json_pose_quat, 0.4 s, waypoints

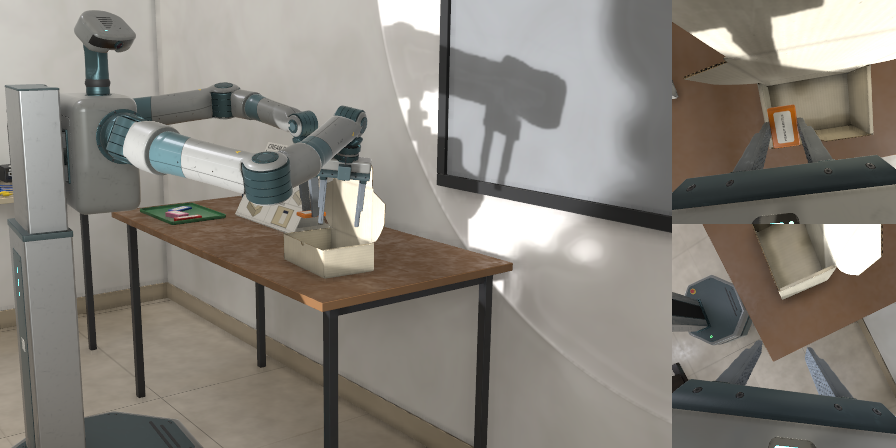R 542 -427 196, 0 21 -98, 86 -49 -10, 80. L 639 -86 150, 10 1 -100, 0 -100 -1, 49. Base. Camera -518 -2315 652, 48 85 -21, 87 -49 0
{"right": {"position": [0.542, -0.427, 0.196], "rotation": [0.092, -0.862, -0.496, -0.054], "gripper": 0.080}, "left": {"position": [0.639, -0.086, 0.150], "rotation": [0.005, -0.999, 0.001, -0.049], "gripper": 0.049}, "base": [0.000, 0.000, 0.000]}

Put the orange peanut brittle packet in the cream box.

{"left": {"position": [0.646, -0.202, 0.137], "rotation": [0.002, -0.999, 0.001, -0.053], "gripper": 0.036}}
